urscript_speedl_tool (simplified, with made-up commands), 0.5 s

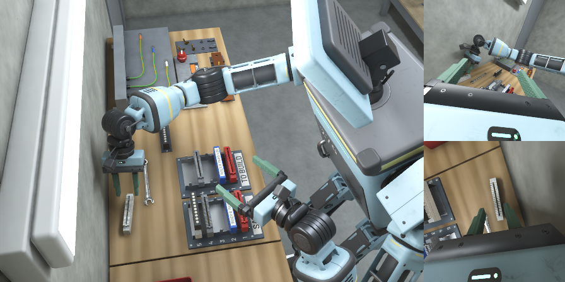R -238 1031 655, 3 90 -43, -100 1 -5, 40. L 67 802 553, -69 7 72, 72 1 69, 110. Base. Camera 1122, 0 77 63, 100 0 0

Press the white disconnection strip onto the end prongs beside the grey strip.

right: speedl(in_tool([-0.006, 0.004, 0.037, 0.00, 0.00, 0.00]), a=5)
right: rq_move(161)
left: speedl(in_tool([0.000, 0.000, 0.000, 0.00, 0.00, 0.00]), a=5)
left: rq_move(0)
set_base([0.000, 0.000, 0.000])
